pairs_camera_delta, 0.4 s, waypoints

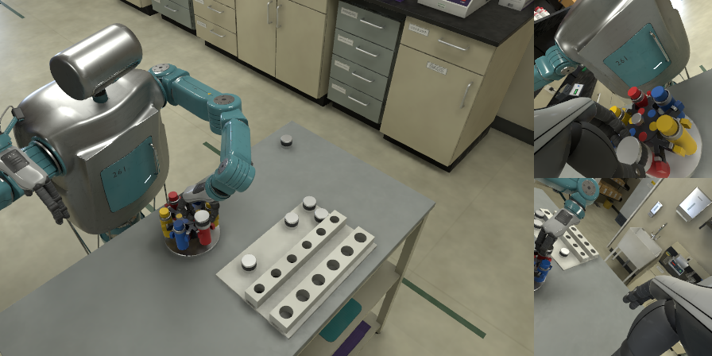R -467 53 931, -1 71 70, 82 40 -41, 96, tips 15 -12 123, 21 106 124, 4 106 125. L -169 98 1146, -1 71 70, 97 19 -18, 37, tips 16 -20 124, 22 -73 126, 4 -72 125. Base. Camera 1016, 1 -71 -70

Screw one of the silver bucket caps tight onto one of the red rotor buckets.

R: position x=+0 y=+0 z=+0 thumb thumb_x=+0 thumb_y=+0 thumb_z=+0 index index_x=+0 index_y=+0 index_z=+0 | L: position x=+0 y=-1 z=-1 rotation rx=-0.2 ry=-2.0 rz=-2.0 grip=+4 thumb thumb_x=-1 thumb_y=+2 thumb_z=+0 index index_x=-1 index_y=-2 index_z=+0 middle middle_x=+0 middle_y=-3 middle_z=+0 | base forward=+0 left=+0 turn_left=+0.0
